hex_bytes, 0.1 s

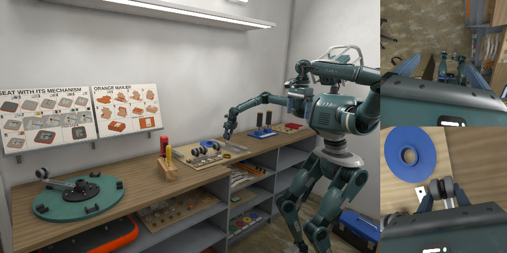R 306 534 1785, -15 97 20, 79 -1 61, 47. L 501 206 1060, 0 100 0, -24 0 97, 110. Base. Camera 1408, 0 25 97, 100 -1 0

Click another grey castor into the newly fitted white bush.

7E480D853800800800A88800800800800800800000800800800
